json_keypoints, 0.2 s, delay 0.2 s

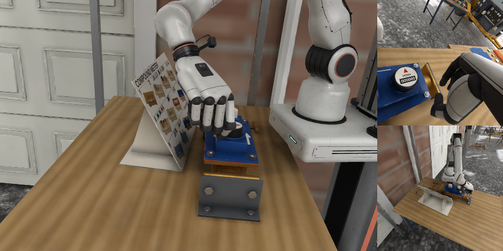R 469 214 170, -1 -1 -100, -50 87 0, 10, tips 24 44 154, 25 89 156, 9 62 105, -14 57 93, -30 56 84. Base. Camera 629 937 516, -14 -91 -40, -99 12 6
{"arm": {"points": [470.0, 215.0, 290.5, 476.6, 200.9, 170.5, 461.8, 226.8, 170.4], "thumb": [24.2, 44.3, 153.9], "index": [25.0, 89.2, 155.9], "middle": [8.6, 61.9, 104.5], "ring": [-13.9, 56.8, 93.3], "little": [-30.2, 55.6, 84.4]}, "base": [0.0, 0.0, 0.000]}

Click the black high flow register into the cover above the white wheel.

{"arm": {"points": [472.1, 215.1, 255.0, 480.3, 200.1, 135.1, 463.9, 228.8, 135.0], "thumb": [24.0, 42.6, 154.5], "index": [24.6, 91.1, 156.5], "middle": [8.5, 62.2, 105.2], "ring": [-14.0, 56.5, 93.8], "little": [-29.9, 55.7, 85.4]}, "base": [0.0, -0.1, 0.000]}
